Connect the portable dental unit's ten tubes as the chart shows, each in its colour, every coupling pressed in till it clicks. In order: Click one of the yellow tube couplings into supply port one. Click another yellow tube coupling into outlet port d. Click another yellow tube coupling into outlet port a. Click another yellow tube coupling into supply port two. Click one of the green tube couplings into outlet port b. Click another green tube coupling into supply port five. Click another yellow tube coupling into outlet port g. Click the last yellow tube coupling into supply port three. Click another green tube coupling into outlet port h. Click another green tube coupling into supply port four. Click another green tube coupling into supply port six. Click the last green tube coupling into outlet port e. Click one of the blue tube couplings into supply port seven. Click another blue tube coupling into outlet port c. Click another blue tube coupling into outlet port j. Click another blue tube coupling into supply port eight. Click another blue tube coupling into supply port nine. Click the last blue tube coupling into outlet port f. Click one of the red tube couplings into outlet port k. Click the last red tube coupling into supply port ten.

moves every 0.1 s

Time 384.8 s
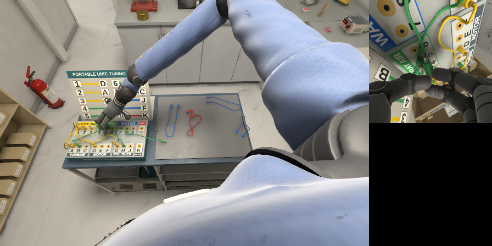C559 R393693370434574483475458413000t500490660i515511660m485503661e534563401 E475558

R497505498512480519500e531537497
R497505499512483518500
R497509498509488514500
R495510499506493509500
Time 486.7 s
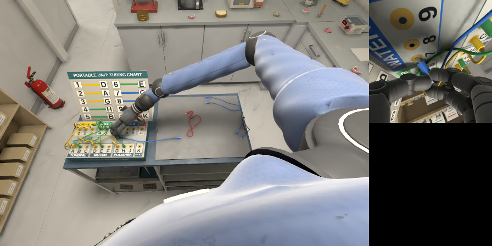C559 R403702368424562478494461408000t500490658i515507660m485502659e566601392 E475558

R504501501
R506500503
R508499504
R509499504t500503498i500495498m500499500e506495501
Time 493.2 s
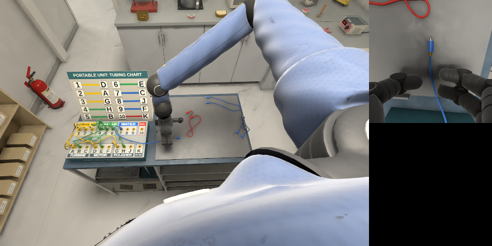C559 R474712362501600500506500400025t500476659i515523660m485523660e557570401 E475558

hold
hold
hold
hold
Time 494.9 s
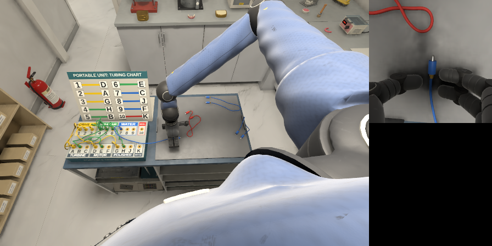C559 R481723363501600500510500401025t500476659i515523660m485523660e563576399 E475558

R500502499
hold
hold
Rt500504500i500496500m500495500
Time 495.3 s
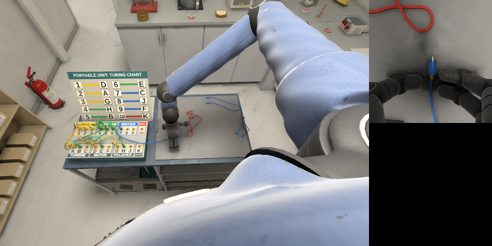C559 R481724363501600500510500401024t500476659i515523660m485523660e563577399 E475558

hold
Ri500496500
Rt500504500i500496500m500495500
Ri500496500m500495500
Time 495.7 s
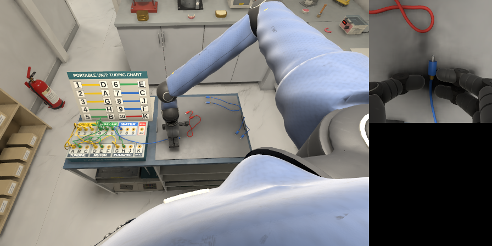C559 R481724363501600500510500401015t500480659i515518660m485517660e563577399 E475558

Rt500503500i500496500m500495500
Rt500504500i500496500m500495500
Rt500504500i500496500m500495500
Rt500504500i500496500m500495500
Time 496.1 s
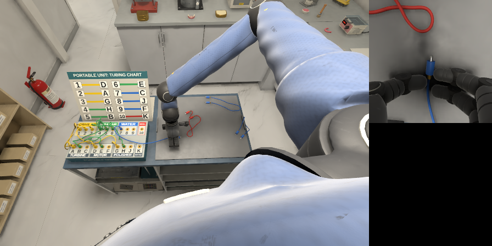C559 R481724363501600500510500401007t500483659i515513660m485512660e563577399 E475558

Rt500504500i500496500m500495500
Rt500504500i500495500m500495500
Rt500505500i500501500m500495500
Rm500495500
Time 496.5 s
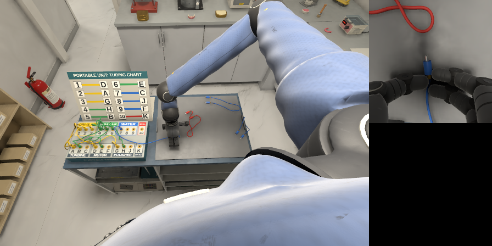C559 R481724363501600500510500400002t500486659i515512660m485507660e563576399 E475558

Rt500501500i500499500m500499500
Rt500504497i500494498m500496498
Rt500509494i500490496m500493495
R500500498t500512492i500488494m500491494
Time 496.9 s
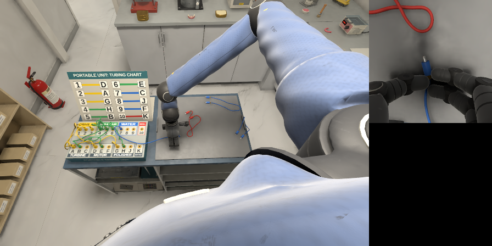C559 R481724363501600500510500401000t500487658i515509659m485505659e563577399 E475558

Rt500512493m500491495
R499498499t500509495i500492496m500493496
R499496499t500506497i500495498m500496498
R499493499t500504498i500496499m500497499
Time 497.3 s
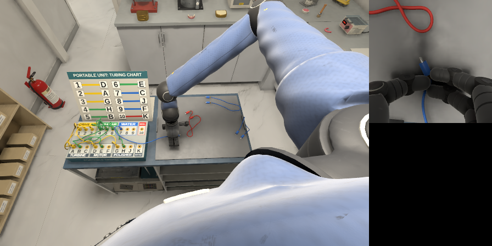C559 R481723363501600500510500401000t500488658i515508659m485505659e563576399 E475558

R500490499t500503499i500497500m500498500
R500486498t500502499m500499500
R499482498i500497499e501487502
R499481499
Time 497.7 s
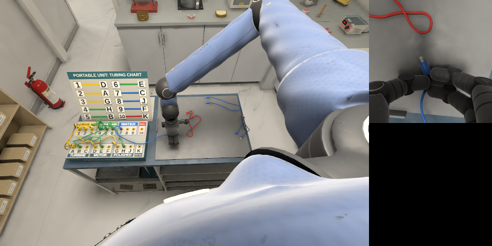C559 R481717363501600500510500401000t500488659i515509660m485505660e563573400 E475558

R499484499
R500489498
R500494499
hold
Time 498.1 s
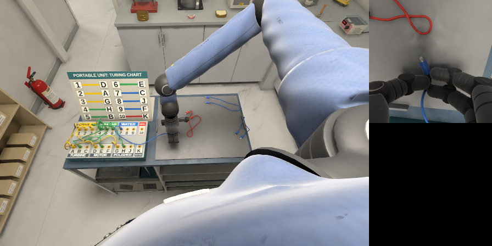C559 R481713363501600500510500400000t500488659i515509660m485505660e564569400 E475558

hold
R495487499
R490473498501501501500
R482464497501504503500t500503498m500498499
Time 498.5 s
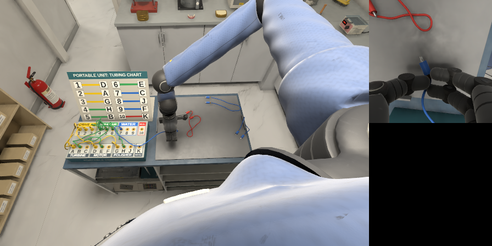C559 R478706363499600501508501400000t500488659i515509660m485505660e564566400 E475558

R475459496501506505500e498479502
R467456495501506506500e493477503
R461456495502507507500e490479503
R458457495501507507500e487481502
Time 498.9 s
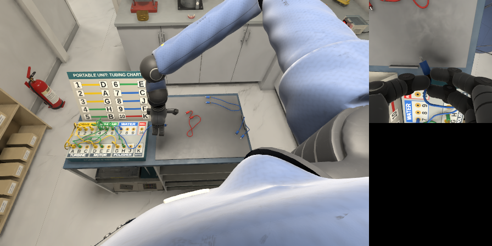C559 R463687361489599504498503400000t500488659i515509660m485505660e560557402 E475558

R456459494501507507500e484482503
R455462495501507507500e482486502
R453464495501507507500
R450468495500507508500e477488501
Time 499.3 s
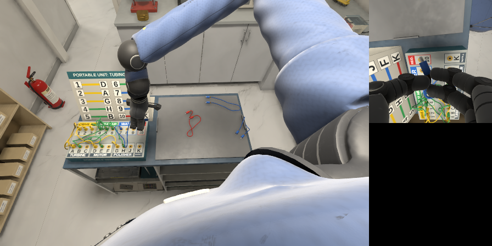C559 R442670359479598506486504401000t500488658i515509660m485505660e550549403 E475558

R447472495500507508500
R445477495500507508500
R444481495500506508500
R443484496500506508500e469504498
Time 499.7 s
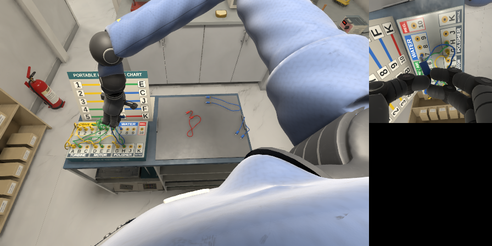C559 R418661358469595508476501403000t500488658i515509660m485505660e535547402 E475558

R443486496500507508500e467503497
R442487496500507509500e468504496
R442487495500506509500
R442487495499506509500
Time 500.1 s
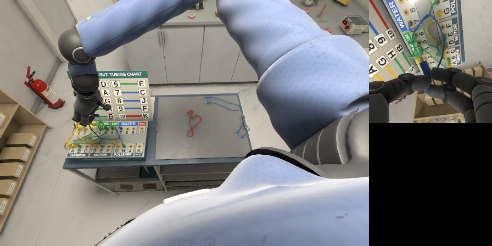C559 R392654356459591511466496406000t500488658i515509660m485505660e519547400 E475558

R442486496499507509500
R443487496499507509500e470509492
R442488496499506509500e469506491
R442489496499506509500
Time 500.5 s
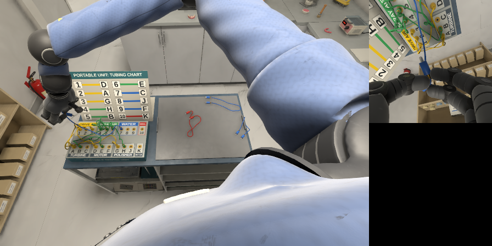C559 R366650355450585513458489410000t500488658i515509660m485505660e504550395 E475558

R444494494499506509500
R456512492499506509500
R471532489499506509500e489539493
R496546488499506510500e509546499
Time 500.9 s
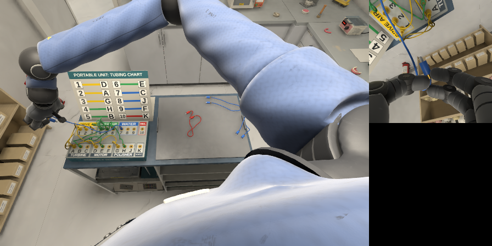C559 R349658351441579516452481415000t500488658i515509660m485505660e493561391 E475558

R517553489498506510500e527552503
R527555490498505510500e537555504
R527555490498505509500e537554501
R523555491498505509500e533549498
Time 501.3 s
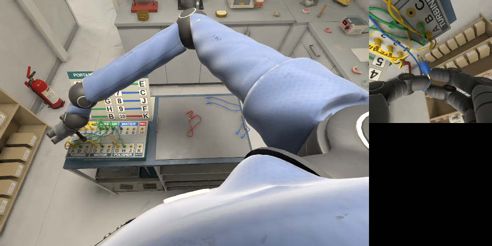C559 R358681347433572518447471420000t500488658i515509660m485505660e504582391 E475558

R516552494498504508500e527541496
R510543496498503506500e518533494
R506533498499502504500e512524495
R503518498
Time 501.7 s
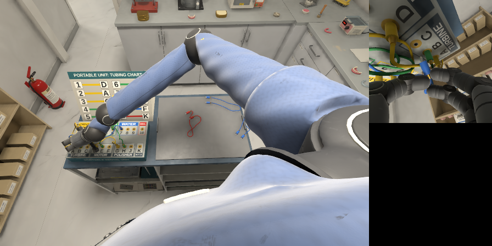C559 R362699346429568519446466423000t500488658i515508660m485505660e511597389 E475558

R502506499
hold
Rt500504498i500497498m500497499
hold
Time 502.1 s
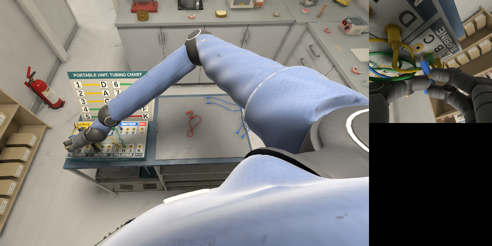C559 R362699347428567519447465423000t500488658i515508660m485505660e512598389 E475558

Rt500505498i500496498
R502501498t500505497m500496498
R506504495t500506497i500495498
R506505495
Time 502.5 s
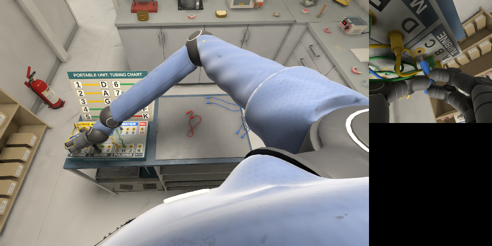C559 R364700346429567519447466423000t500488659i515508660m485505660e513599389 E475558

R503505497
R501505498i500495497
R500505498
R500504499
